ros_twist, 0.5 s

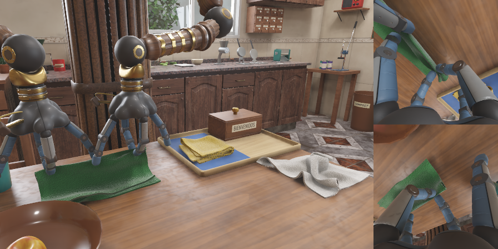R 474 -323 83, -1 3 -100, -99 -16 0, 2, tips 0 -13 175, 124 0 174, 0 8 173, -116 0 177. L 474 -95 83, 0 -2 -100, -99 -16 0, 5, tips 0 14 176, 116 0 177, 0 -11 174, -116 0 177. Base. Camera 1167 -307 389, -83 47 -30, 49 87 0

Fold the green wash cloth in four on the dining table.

right_twist: {linear: {x: -0.057, y: -0.002, z: -0.044}, angular: {x: 0.00, y: 0.00, z: 0.00}}
right_gripper: {position: 0.000}
right_thumb: {thumb_x: 0.000, thumb_y: 0.000, thumb_z: 0.000}
right_index: {index_x: 0.000, index_y: 0.000, index_z: 0.000}
right_middle: {middle_x: 0.000, middle_y: 0.000, middle_z: 0.000}
right_ring: {ring_x: 0.000, ring_y: 0.000, ring_z: 0.000}
left_twist: {linear: {x: -0.056, y: -0.001, z: -0.045}, angular: {x: 0.00, y: 0.00, z: 0.00}}
left_gripper: {position: 0.000}
left_thumb: {thumb_x: 0.000, thumb_y: 0.000, thumb_z: 0.000}
left_index: {index_x: 0.000, index_y: 0.000, index_z: 0.000}
left_middle: {middle_x: 0.000, middle_y: 0.000, middle_z: 0.000}
left_ring: {ring_x: 0.000, ring_y: 0.000, ring_z: 0.000}
cmd_vel: {linear: {x: 0.000, y: 0.000}, angular: {z: 0.000}}
